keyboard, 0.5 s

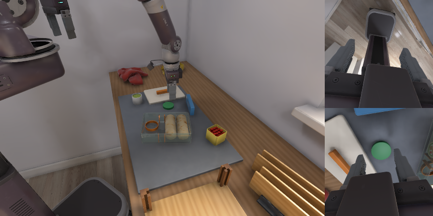R 29 410 687, 0 100 0, 11 0 -99, 60. L -394 147 726, 0 100 0, 82 0 -57, 94. Base. Camera 494, -2 58 81, 100 3 0

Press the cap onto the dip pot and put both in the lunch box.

R> a1 f16 s1 z3
